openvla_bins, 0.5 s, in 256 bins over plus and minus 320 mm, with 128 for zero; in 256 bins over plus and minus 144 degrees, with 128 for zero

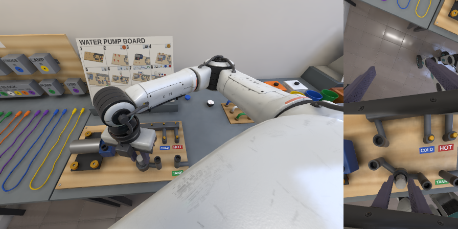R -109 154 430, 0 65 76, 98 14 -12, 36. L -502 235 113, 0 65 76, 83 -42 37, 128. Base. Head -34 49. Camera 509, 0 -66 -76

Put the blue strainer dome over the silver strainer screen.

142 105 127 129 128 127 135 128 128 128 128 128 128 255 128 128 128 128 128
